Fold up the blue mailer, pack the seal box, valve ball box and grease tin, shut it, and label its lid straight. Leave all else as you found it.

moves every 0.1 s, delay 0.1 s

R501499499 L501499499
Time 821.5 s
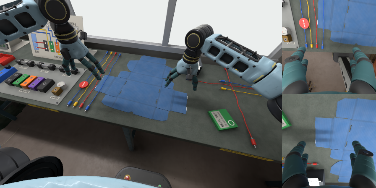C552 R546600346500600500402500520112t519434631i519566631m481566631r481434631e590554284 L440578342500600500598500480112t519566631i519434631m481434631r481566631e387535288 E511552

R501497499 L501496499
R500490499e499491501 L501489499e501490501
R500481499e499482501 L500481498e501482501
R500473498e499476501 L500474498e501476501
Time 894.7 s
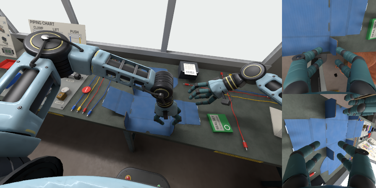C552 R562611333435575509425434511043t519471631i519530631m481529631r481471631e616566253 L528617308525597496596474486032t519524631i519476631m481476631r481524631e440543317 E511552

R537539498 L509535498
R534546496 L495539500
R526539496e496509502 L491531501
R515523497 L493518501
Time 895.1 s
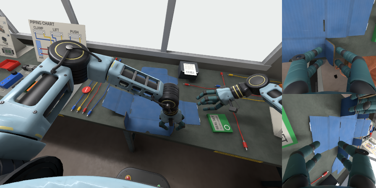C552 R579626333433573509427432511043t519471631i519530631m481529631r481471631e615570252 L534631306525597496596475486032t519524631i519476631m481476631r481524631e449548316 E511552

R505508498
hold
hold
hold
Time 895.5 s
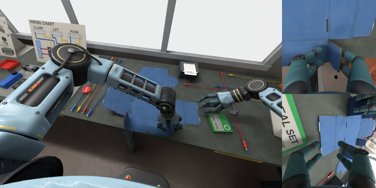C552 R582630332433574509427433511043t519471631i519530631m481529631r481471631e615571253 L533634307525597496596475486032t519524631i519476631m481476631r481524631e449551317 E511552

hold
L499499499
R497499499 L498499499
R496499500
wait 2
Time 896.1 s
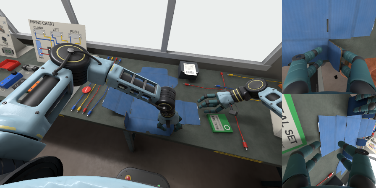C552 R581630333434574509427433511043t519471631i519530631m481529631r481471631e615571253 L533634307525597496596475486032t519524631i519476631m481476631r481524631e449551317 E511552

R499499499
hold
Lt500496500i500504500m500503500r500497500
Lt500494500i500505500m500504500r500495500
Li500505500m500504500
Lt500494500i500505500m500504500r500495500
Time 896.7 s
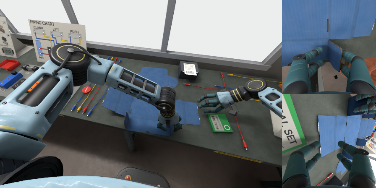C552 R581630333434574509427433511043t519471631i519530631m481529631r481471631e615571253 L533634307525597496596475486028t519522631i519478631m481477631r481523631e449551317 E511552

Lt500494500i500505500m500504500r500495500
Lt500494500i500505500m500504500
Lt500494500i500505500m500504500r500495500
Lt500494500i500505500m500504500r500496500
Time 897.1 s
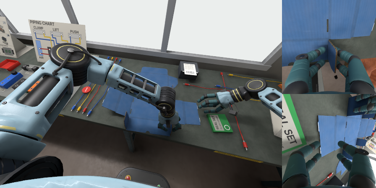C552 R581630333434574509427433511043t519471631i519530631m481529631r481471631e615571253 L533634307525597496596475486014t519514631i519484631m481482631r481516631e449551317 E511552

Lt500494499i500505500m500504500r500496500
Lt500494499i500505500m500504500r500495500
Lt500495500i500505500m500504500
Lt500500501i500503500m500504500r500495500
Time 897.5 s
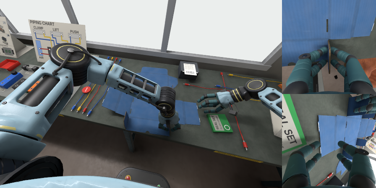C552 R581630333434574509427433511043t519471631i519530631m481529631r481471631e615571253 L533634307525597496596475486001t519508631i519490631m481487631r481512631e449551317 E511552

Lt500501499i500500499m500504500r500495500
Lt500501499i500500499m500504500
Lm500504500r500500501
Lt500492497i500511495m500509496r500491495
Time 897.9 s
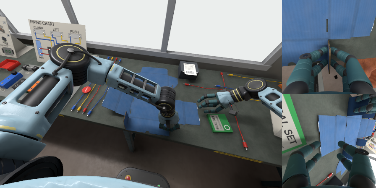C552 R581630333434574509427433511043t519471631i519530631m481529631r481471631e615571253 L533634307525597496596475486002t519508631i519490631m481490631r481507631e449551317 E511552

Lt500484492i500524488m500521488r500478487
Lt500477487i500532479m500530479r500468477
L499499499i500531479m500530479
L499493499
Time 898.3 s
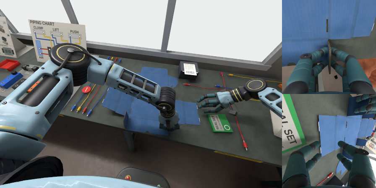C552 R581630333434574509427433511043t519471631i519530631m481529631r481471631e615571253 L533634307525597496596475486000t519506630i519493630m481493630r481506630e449551317 E511552

L499485499m500529480
L499478499
L499474499
L499474499
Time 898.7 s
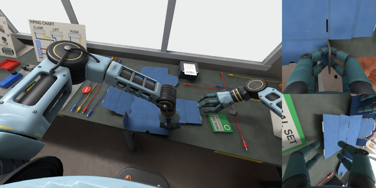C552 R581630333434574509427433511043t519471631i519530631m481529631r481471631e615571253 L533631307525597496596475486000t519506630i519493630m481493630r481506630e448548317 E511552

R498499499 L499476499
R487500501 L499484499
R474501503
R467501504
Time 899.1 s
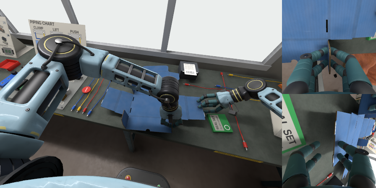C552 R580630333434574509427433511043t519471631i519530631m481529631r481471631e615571253 L533621307525597496596474486000t519506630i519493630m481493630r481506630e446544317 E511552

R468500503
R478498502 L499506499
R488496500 L499515499
R494493499 L499523499
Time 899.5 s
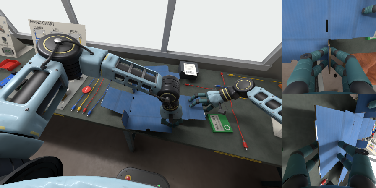C552 R569631334434574509427433511043t519471631i519530631m481529631r481471631e614572255 L533621307525597496596475486000t519506630i519493630m481493630r481506630e447545316 E511552

R496490499 L499526500
R493485500 L498525499
R489479501 L498520499
R483470502 L498514499
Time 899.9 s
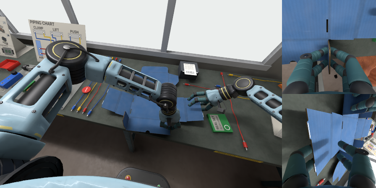C552 R567628334434574509427433511043t519471631i519530631m481529631r481471631e614571254 L533630307525597496596475486000t519506630i519493630m481493630r481506630e448549317 E511552

R476461503 L499508499
R468459504e499486508
R462462504
R456468505500500501500
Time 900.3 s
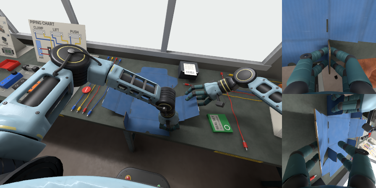C552 R560615336434574510426433511044t519470631i519530631m481529631r481470631e614568256 L533634307525597496596475486000t519506630i519493630m481493630r481506630e449551317 E511552

R455474505
R474479502
R501482498t500501501
R522483496
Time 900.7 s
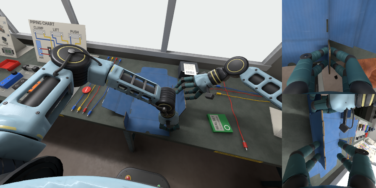C552 R546606338434574510427433511044t519470631i519530631m481529631r481470631e612565261 L533634307525597496596475486000t519506630i519493630m481493630r481506630e449551317 E511552

R529484495
R522489496t499501500
Rt500500499
R502498499
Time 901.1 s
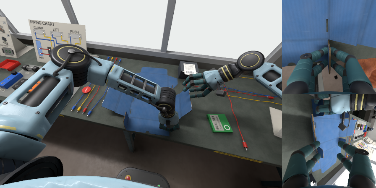C552 R554600336433574510427432511043t519471632i519530631m481529631r481470631e614563258 L533634307525597496596475486000t519506630i519493630m481493630r481506630e449551317 E511552

hold
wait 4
R499500499 Lt500479487i500531479m500529481r500470480
hold
hold
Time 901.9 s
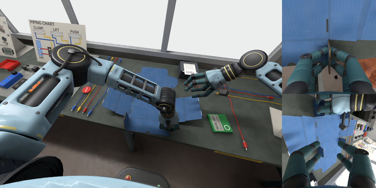C552 R555600336433574510427432511043t519471631i519530631m481529631r481470631e615563258 L533634307525597496596475486000t519506630i519493630m481493630r481506630e449551317 E511552

hold
R495502506499500492500t500505500i500495500m500495500r500505500 Lt500487493i500520489m500518490r500481489
R490505514498500485500 Lt500498499i500504499m500503499r500497499
R486506519497500480500i500495500r500505500e479486534 Lt500502500i500498500m500498500r500502500
R486506520497501479500t500505499i500490498m500491498r500510498 L499496500t500504500i500496500m500496500r500504500
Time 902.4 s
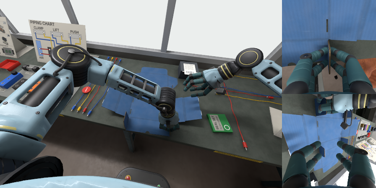C552 R554601339439579508422439512037t519474631i519527631m481526631r481473631e612563262 L533634307525597496596475486000t519506630i519492630m481492630r481506631e449551317 E511552

R487506520498501478500t500501500i500498500m500499500r500502500 L502480499t500508500i500492500m500492500r500508500
R487506520498501478500 L503462498t500517500i500483500m500483500r500517500
R486506519498500478500 L497455498502500501500t500514500i500487500m500487500r500514500e494474499
R486506519498500478500i500502500 L487461500503500502500t500508500i500492500m500492500e487475499
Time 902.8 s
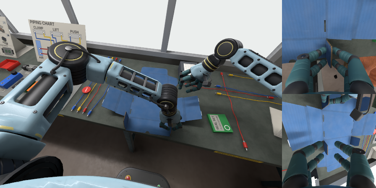C552 R550604346462592505409462514029t519477631i519522631m481522630r481478631e603557274 L534628306525597496596475486015t519516631i519484631m481484631r481515631e448548316 E511552

R486507519498501478500r500499500 L469475502505500504500e479475498
R486510520498501480500 L453487504507500506500r500501500e467480498
R485522519499501485500 L442495505509499508500e463482496
R486531517500500490500 L439497505509499508500e461484494
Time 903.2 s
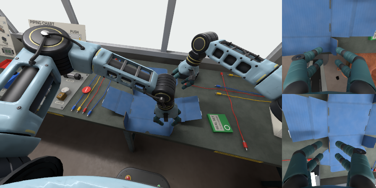C552 R546607353487599501402487515032t519476631i519524631m481524631r481476631e589554285 L525617307522598502597479485031t519524631i519477631m481476631r481524631e441539316 E511552

R491527511 L439498505509499509500
R496514505501500498500 L440498505509499509500
L440499505510499509500
L440501505510499508500
